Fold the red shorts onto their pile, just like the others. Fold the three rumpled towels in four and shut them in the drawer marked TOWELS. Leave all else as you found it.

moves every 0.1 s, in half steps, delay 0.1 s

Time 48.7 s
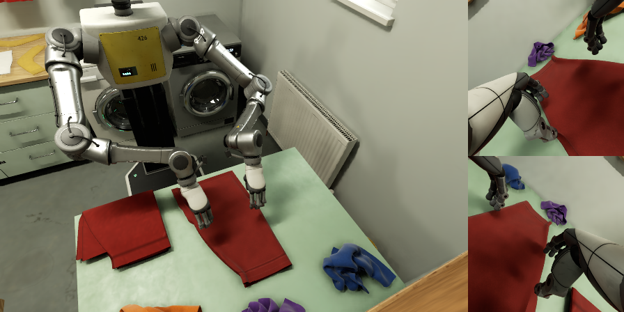C549 R478714368500600500552500415069t512508634i525593635m507594635r489594632e375654399 L524714388500600500474500596069t512492634i524407636m506407636r489406631e532665501

R500522500 L498522500
R502528500500504500500 L500526500500496500500
R502532502 L500532502
R503532504500504498500 L500534500498496500500
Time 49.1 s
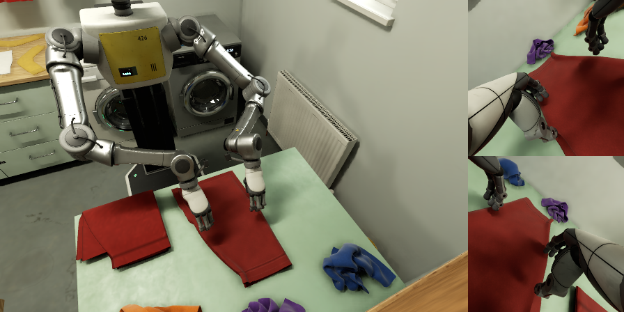C549 R479719368499600500551500414069t512508634i525593635m507594635r489594632e377657401 L524719388500600500472500596069t512492634i524407636m506407636r489406631e531667501

R498534502500504498500e513514512 L498534500498496500500
R498534502500504498500 L498532500500496500500
R498532500 L498532502
R498530500500502500500 L496530501500498498500
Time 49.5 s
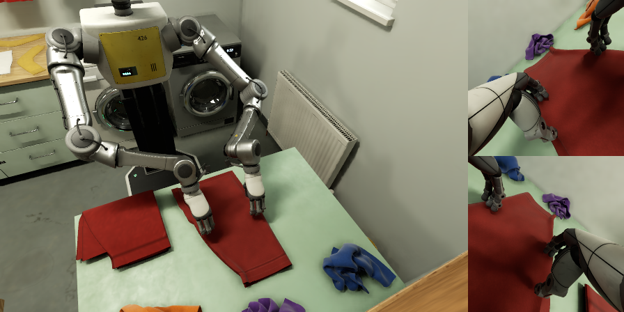C549 R479727368500600500548500412069t512508634i525593635m507594635r489594632e379660404 L525727388500600500469500595069t512492634i524407636m506407636r489406631e528671501

R498522500 L498524500e491508494
R498516502 L498516502
R496508503 L498506502
Li500499500m500499500
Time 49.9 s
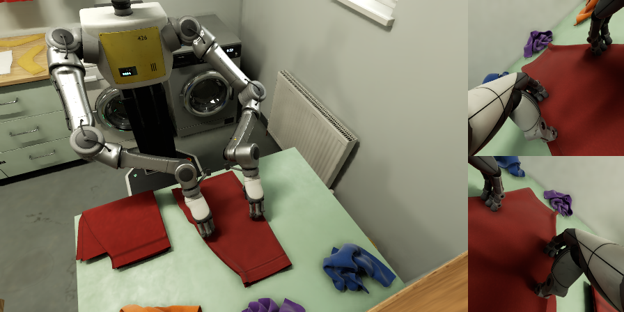C549 R479732368500600500548500412069t512508634i524593635m507594635r489594632e380663406 L524732388501600500469500595069t512492634i524407636m506407636r489406631e526673500

hold
Rm500499500 Lr499500500
Rt501504500i500498500m500498500r500499500 Lt500497500i500501500m500502500r499502500
Rt501507500i500495500m500495500r500495500 Lt501494500i500504500m500505500r499505500
Lr500505500
Ri500495500m500495500r500495500 Lt501495500i500504500m500505500r500505500
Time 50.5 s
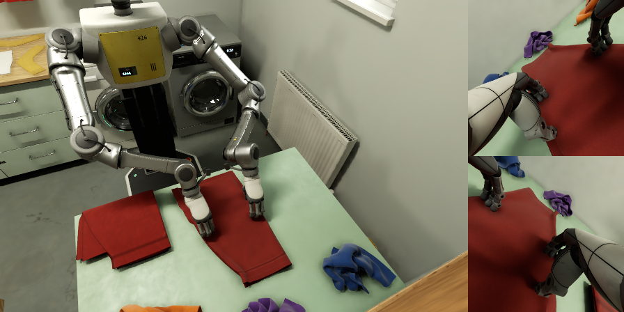C549 R479732368500600500548500412064t512512633i524592635m507592635r489591632e380663406 L525732388501600499469501595064t512489634i524409636m506409635r489408631e526673500

Rt501505500i500495500m500495500r500495500 Lt501496500i500505500m500505500r500505500
Ri500495500r500495500 Lt501496500m500505500r500505500
Ri500495500m500495500r500495500 Lt501496500i500505500m500505500r500505500
Rt501504500i500495500m500495500r500495500 Lt501496500i500505500m500505500r500505500
